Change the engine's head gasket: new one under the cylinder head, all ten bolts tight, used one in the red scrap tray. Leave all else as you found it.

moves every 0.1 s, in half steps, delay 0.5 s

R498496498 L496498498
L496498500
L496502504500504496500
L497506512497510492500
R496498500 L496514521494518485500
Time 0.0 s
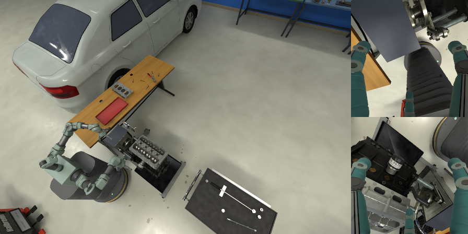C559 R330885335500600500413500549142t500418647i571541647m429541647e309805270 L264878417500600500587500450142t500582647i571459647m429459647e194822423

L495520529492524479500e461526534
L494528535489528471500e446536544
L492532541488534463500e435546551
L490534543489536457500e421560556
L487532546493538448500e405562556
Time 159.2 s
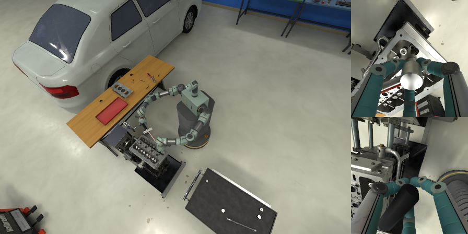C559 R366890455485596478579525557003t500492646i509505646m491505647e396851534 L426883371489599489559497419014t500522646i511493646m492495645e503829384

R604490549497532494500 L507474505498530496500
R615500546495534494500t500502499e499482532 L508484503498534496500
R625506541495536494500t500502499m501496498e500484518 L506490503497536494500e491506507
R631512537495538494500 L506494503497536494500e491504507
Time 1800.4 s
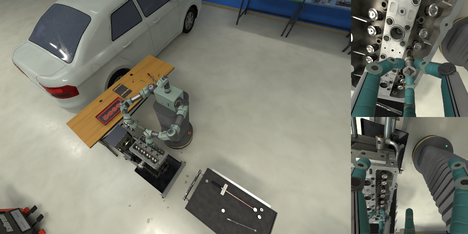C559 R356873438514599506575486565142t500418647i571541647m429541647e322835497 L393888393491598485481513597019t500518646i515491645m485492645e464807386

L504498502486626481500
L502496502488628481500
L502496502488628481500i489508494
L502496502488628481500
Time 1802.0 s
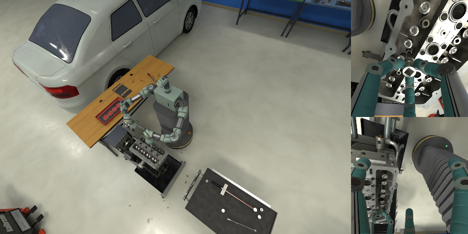C559 R356873438514599506575486565142t500418647i571541647m429541647e322835497 L393889393491599486526489404018t500517646i515491646m485492645e468825385

L504498502488628481500
L504498502488628481500e499536506
L504498502488628481500
L504496502488628481500
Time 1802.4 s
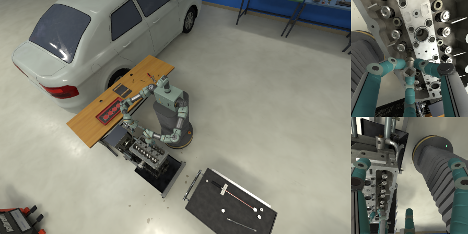C559 R355873438514599506575486565142t500418647i571541647m429541647e322835497 L393888393490598485451482415018t500517646i515491646m485492645e468829385

L504496502488620483500
hold
L504498500496526496500
L504496500500496502500
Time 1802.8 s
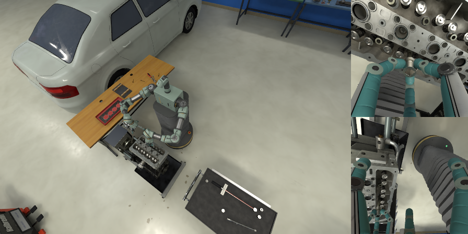C559 R355873438514599506575486565142t500418647i571541647m429541647e322835497 L393889393491599486404487474018t500518646i515492645m485492645e468833385

L504498500500492502500
hold
hold
L504496500
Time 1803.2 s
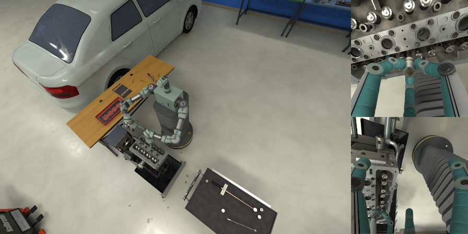C559 R355873438514599506575486565142t500418647i571541647m429541647e322835497 L393889393490599486406496535018t500518646i515492645m485492645e468838386

L504496500500502500500
L504496500498522496500
L504496500495544492500
L504496500493564491500
L504496500493566491500
L504498500495548494500
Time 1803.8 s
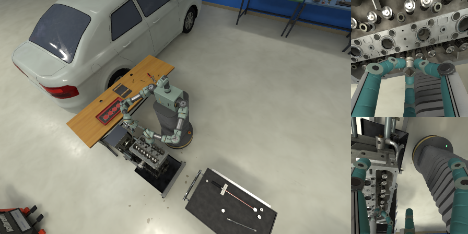C559 R355873438514599506575486565142t500418647i571541647m429541647e322835497 L393889393490598486405495532018t500518646i515492645m485492645e468838386

hold
hold
hold
L504496500500490500500t500487494i487509493m516507491
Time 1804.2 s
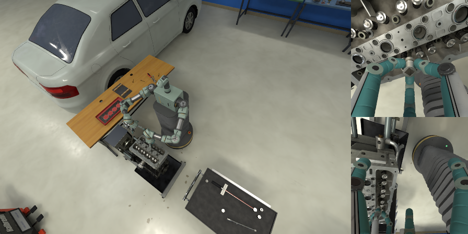C559 R355873438514599506575486565142t500418647i571541647m429541647e322835497 L393889393490599486417500556018t500518646i515492645m485492645e468839387

L504496500500482502500t500479488i478514485m525513483
L504496500500482502500t500476486i474516482m527514480
L504494500i474515482
L504486502i474514482m526515480
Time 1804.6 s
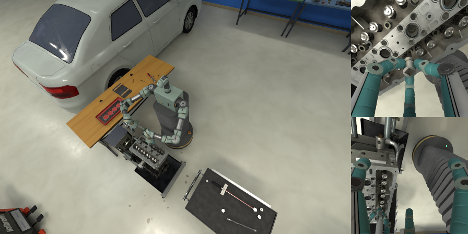C559 R356873438514599506575486565142t500418647i571541647m429541647e322835497 L393889393490598486427502568018t500518646i515492645m486492645e468840387

L506474503i474513482
L509454505
L509438509
L507426513t500483491i479509488m520514486
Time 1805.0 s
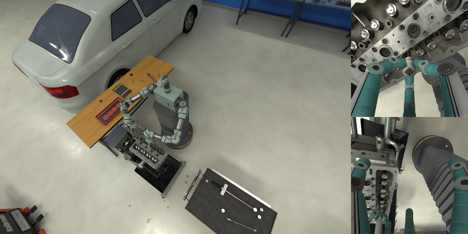C559 R355873438514599506575486565142t500418647i571541647m429541647e322835497 L393889393490598486422501563017t500517646i515494645m487492644e468839387

L507428513502492502500i479508488m519514486
L507448509505456506500t500481490i476510486m521515484
L505472506509414513500t500478488i473512483m524517481e498466498
L502490504512384517500t500477487i472513481m526518480
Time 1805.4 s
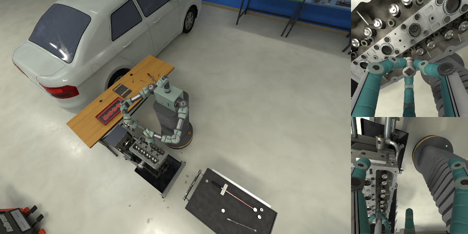C559 R356873438514599506575486565142t500418647i571541647m429541647e322835497 L394884393490598485421501562017t500516645i516494645m487491644e468834386

L502496502512372519500i472512481
L502496500512370519500t500478487
L502498502514370519500
L502496502514370521500i473512482m525518480
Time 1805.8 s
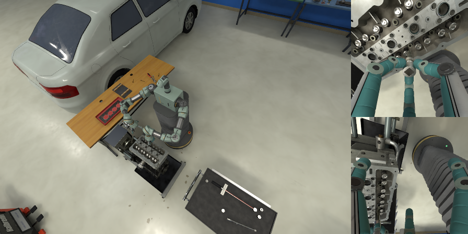C559 R356873438514599506575486565142t500418647i571541647m429541647e322835497 L395874395490598485418500557017t500517645i515493645m487491644e468827385

L502496502514370519500
L502496502512370519500
L502496502512378517500
L502496502507414513500
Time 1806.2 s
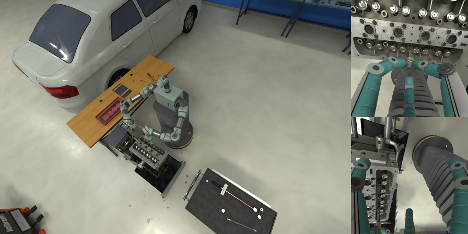C559 R356873438514599506575486565142t500418647i571541647m429541647e322835497 L395873395490598485403487478017t500516645i515493645m487492644e468819384

L502496502505454508500
hold
Li472511482
hold
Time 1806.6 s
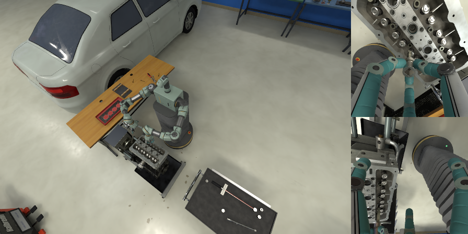C559 R356873438514599506575486565142t500418647i571541647m429541647e322835497 L395873395490599486448483416017t500516645i515493645m486492644e469812384

B500501500
B500508500
B500522500
B501538501
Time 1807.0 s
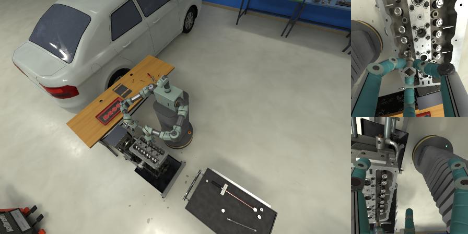C559 R356873438514599506575486565142t500418647i571541647m429541647e322835497 L395873395490598486476484404017t500516645i515493645m486492644e469811384

B501550501
B501558502
B500560501
B501556501
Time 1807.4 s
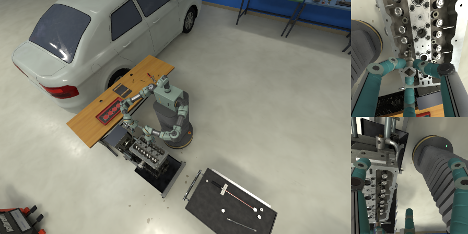C559 R356873438514599506575486565142t500418647i571541647m429541647e323835497 L395873395490598486476484404017t500516645i515493645m486492644e469811384

B501545501
B501531501
B500515501
hold
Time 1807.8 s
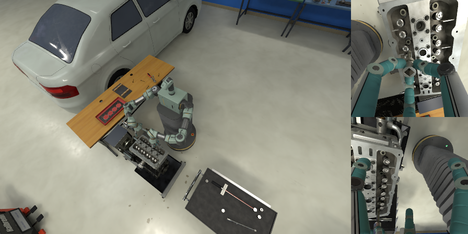C559 R371873427514599506575486565142t500418647i571541647m429541647e338835485 L411873383490599486476484404017t500516645i515493645m486492644e485811373

Li472510482m525519480
hold
hold
hold
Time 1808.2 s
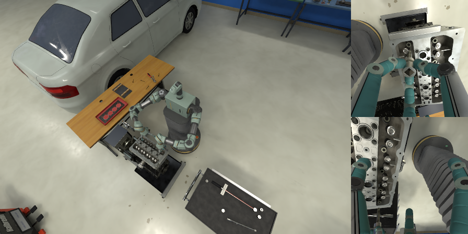C559 R388873414513599506575486565142t500418647i571541647m429541647e353835474 L428873371490599486476484404017t500516645i515493645m486492644e500811362

Lt500481489i477519482m528510480
Lt500484491i483525483m529502483
Lt500486492i490529487m528496486
Li492530487m528493487
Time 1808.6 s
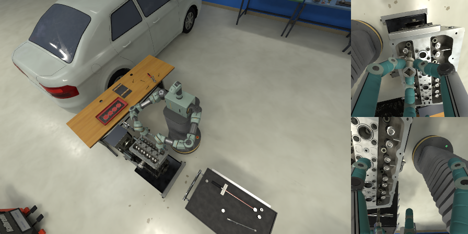C559 R386873416514599506575486565142t500418647i571541647m429541647e353835474 L426873373491598485476484404017t500516645i513489645m485495644e501811362

Lt499486492i492530487m528491488
Lt499486492m527491488
R500498504 L500498504t499486493i479524483m524495489
R478498520 L476500521i465513478m518503490
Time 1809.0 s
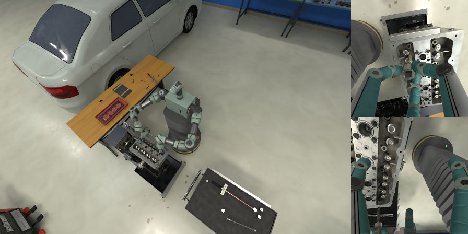C559 R388873415514599506574486565142t500418647i571541647m429541647e353835474 L427873372490598486476484404016t500513644i505482643m484506641e501811362

R450498543 L446504542t500493496i464500483m508515492
R426496562e468486576 L420508561t500496499i479487497m504521494
R420496567500502500500 L414508565t500501502i494480507m501521496
R441496548 L437510549t500516509i505482509m487499507
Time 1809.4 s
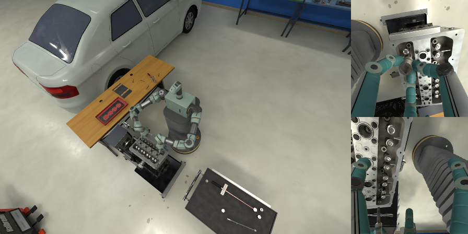C559 R387873415514599506575486565142t500418647i571541647m429541647e353835474 L427873372490598486476484404014t500509642i527501647m496491640e501811362

R472496525 L468510525
Lm488499505
Li501495501m494500502
hold
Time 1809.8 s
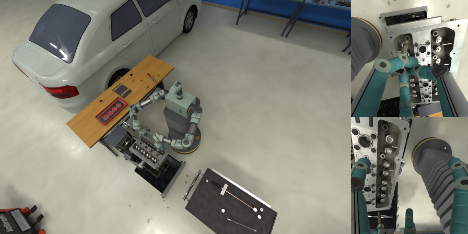C559 R379873422514599506575486565142t500418647i571541647m429541647e349833485 L418875378490599486476484404001t500501638i511511638m500490640e488811366

R502498502
hold
hold
hold
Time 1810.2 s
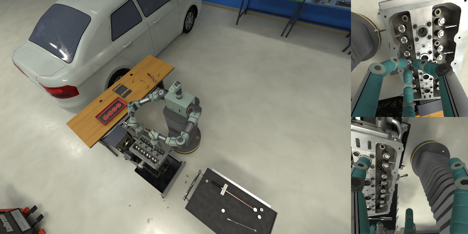C559 R373873427514599506575486565142t500418647i571541647m429541647e347832488 L411876383491599486476484404016t500516647i515494646m488491646e484812368

R504496500
hold
hold
hold
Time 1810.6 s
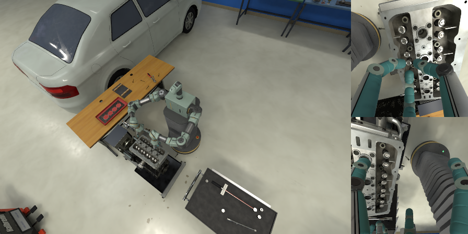C559 R373873426514599506575486564142t500418647i571541647m429541647e347832489 L411876383490598486476484404017t500516647i514492646m486491646e483812368

hold
hold
hold
hold
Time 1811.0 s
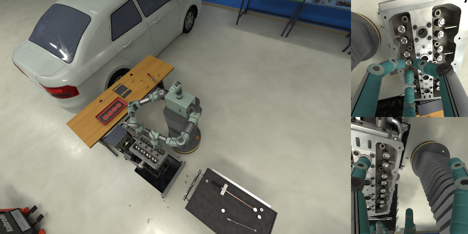C559 R373873426514599506575486564142t500418647i571541647m429541647e347832489 L411876383490598486476484404017t500516647i514492646m486491646e483812368

hold
hold
hold
hold
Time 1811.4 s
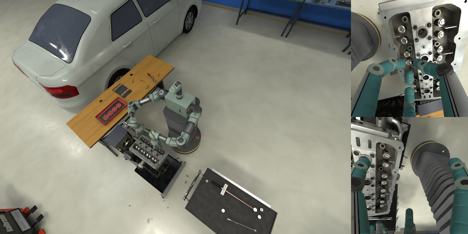C559 R373873426514599506575486564142t500418647i571541647m429541647e347832489 L411876383490598486476484404017t500516647i514492646m486491646e483812368

hold
R504482500t500508500i494497500m507497500 L504484500t500508500i507496500m493497500
R504470500t500512500i490494500m511494500 L504470500t500514500i512493500m488493500
R504468500t500511499i491495499 L504470500m489494500
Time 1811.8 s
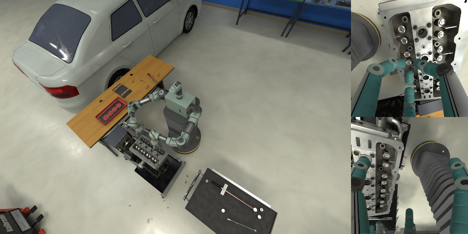C559 R373873426514599506575486564142t500418647i571541647m429541647e347832489 L411876383490598486476484404017t500516647i514492646m486491646e483812368

Rt500508499i492495499m508495499 L504482502
Rt500506500i491495500m509495500
R502498502t500505500i490494500m509495500
Rt500506500i490494500m510495500
Rt500507500i490495500m509495500
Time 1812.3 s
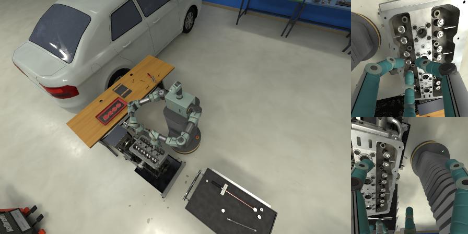C559 R373871426514599506575486565133t500425647i565537647m435537648e347831488 L411875383490598486476484404029t500524647i519489646m481489646e484811368

Rt500507500i490494500m510494500
Rt500508500i490494500m510494500
R506496499t500508500i490494500m510494500
Rt500509500i490494500m510494500
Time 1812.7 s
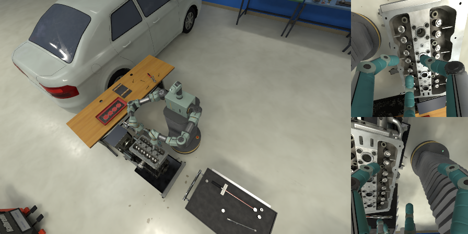C559 R373869426514599506575486565110t500435647i554531647m446531647e347829488 L411873383490598486476484404044t500530647i526485646m474485646e484809368

Rt500508500i489494500m511494500
Rt500511500i489494500m511494500
Rt500512500i495497500m505497500
Rt500512500i495497500m505497500
